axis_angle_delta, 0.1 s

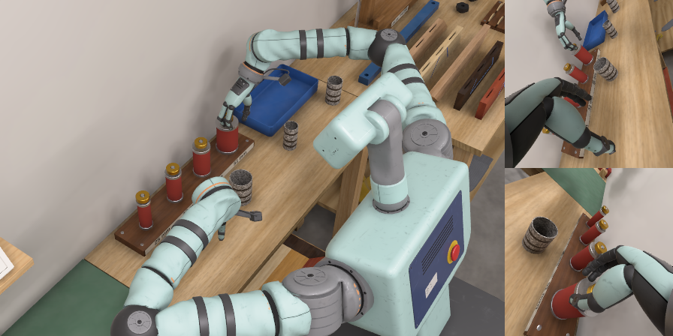R 591 -199 131, 0 0 -100, 26 97 0, 33, tips 14 16 104, 18 62 105, 4 62 105. L 418 103 163, 0 0 -100, -65 76 0, 69, tips 12 2 104, 18 -80 106, 3 -80 106. Base. Camera -167 884 1350, 38 -58 -72, -82 -57 3

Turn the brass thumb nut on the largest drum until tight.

right position: 2.3 -1.2 -0.1; rotation: 0.33 0.93 0.17 0.4; gripper: 3.3; thumb: -0.2 0.0 0.0; index: 0.0 0.0 0.0; middle: 0.0 0.0 0.0
left position: 0.0 -0.1 0.0; rotation: 0.94 0.35 0.04 0.1; thumb: 0.0 0.0 0.0; index: 0.0 0.0 0.0; middle: 0.0 0.0 0.0
